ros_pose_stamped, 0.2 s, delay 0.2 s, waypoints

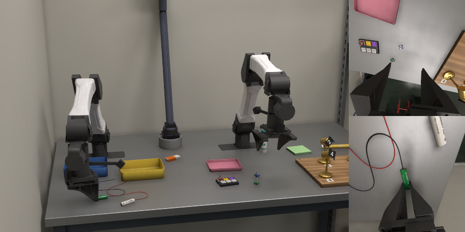R 466 -324 12, 0 -1 -100, 98 20 0, 13. L 401 292 122, 0 -4 -100, -5 100 -4, 75. Camera 2055 -308 776, -94 15 -29, 16 99 -1
right_pose: {position: {x: 0.4657, y: -0.3244, z: 0.0119}, orientation: {x: 0.634, y: 0.773, z: -0.002, w: 0.003}}
right_gripper: {position: 0.0129}
left_pose: {position: {x: 0.4009, y: 0.2919, z: 0.1216}, orientation: {x: -0.023, y: 1.000, z: -0.018, w: 0.001}}
left_gripper: {position: 0.0750}

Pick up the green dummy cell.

right_pose: {position: {x: 0.4544, y: -0.3248, z: 0.0488}, orientation: {x: 0.606, y: 0.794, z: 0.026, w: 0.034}}
right_gripper: {position: 0.0080}
left_pose: {position: {x: 0.3902, y: 0.2651, z: 0.1341}, orientation: {x: 0.000, y: 0.998, z: -0.045, w: 0.040}}
left_gripper: {position: 0.0720}
